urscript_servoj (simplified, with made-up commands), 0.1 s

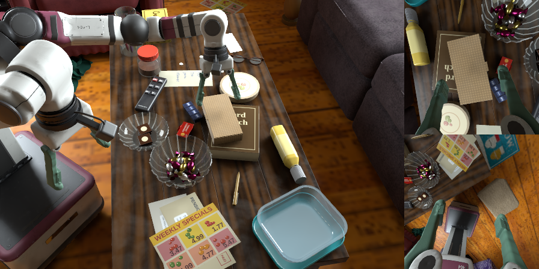R joints 115 8 6 -157 116 -160, 527 2 807, 0 0 -100, 0 -100 0, 100. L joints 45 61 40 -115 96 -66, 524 470 591, 28 -26 -93, -64 -76 2, 100. Torso joints 349. Camera 937 -193 1350, -37 53 -76, 81 58 0
right: servoj([2.0052, 0.1360, 0.1058, -2.7330, 2.0234, -2.7957])
right: rq_move(0)
left: servoj([0.7936, 1.0677, 0.6993, -2.0001, 1.6726, -1.1563])
left: rq_move(0)
set_torso([0.349])

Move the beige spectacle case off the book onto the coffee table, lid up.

right: servoj([2.0039, 0.1359, 0.1084, -2.7330, 2.0249, -2.7952])
left: servoj([0.7941, 1.0666, 0.6992, -2.0024, 1.6719, -1.1541])
